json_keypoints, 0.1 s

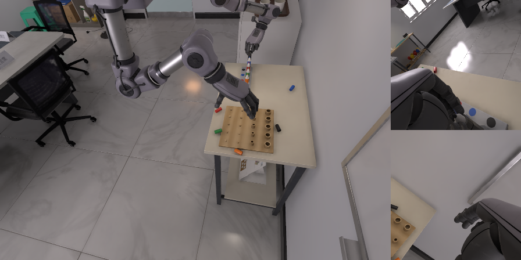R 380 -280 357, 0 0 -100, 100 0 0, 96, tips 15 -12 123, 26 105 124, 5 106 125, -16 106 122, -40 102 103. L 402 420 136, 0 0 -100, 54 84 0, 9, tips 15 -34 124, 21 -59 125, 5 -58 126, -12 -43 56, -28 -39 51. Base. Camera 414 -779 849, -22 60 -77, 97 23 -10
{"right": {"points": [380.0, -279.9, 477.1, 321.9, -280.2, 357.1, 437.9, -280.3, 357.0], "thumb": [15.0, -12.1, 123.1], "index": [25.9, 105.4, 124.4], "middle": [5.0, 106.3, 125.3], "ring": [-16.1, 106.2, 121.7], "little": [-39.7, 102.0, 103.2]}, "left": {"points": [401.9, 420.3, 255.9, 409.6, 432.7, 135.9, 393.8, 407.9, 136.0], "thumb": [14.8, -33.9, 124.2], "index": [21.5, -59.0, 125.4], "middle": [5.0, -57.6, 125.8], "ring": [-11.8, -42.7, 55.7], "little": [-27.6, -39.2, 50.8]}, "base": [0.0, 0.0, 0.000]}

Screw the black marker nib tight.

{"right": {"points": [379.9, -279.9, 477.0, 321.8, -280.2, 357.1, 437.8, -280.4, 357.0]}, "left": {"points": [400.9, 420.5, 255.9, 405.7, 435.5, 135.9, 395.7, 405.5, 136.0], "thumb": [14.8, -31.9, 124.2], "index": [21.5, -60.0, 125.4], "middle": [5.0, -59.6, 125.8], "ring": [-11.6, -42.7, 55.6], "little": [-27.7, -38.7, 50.8]}}
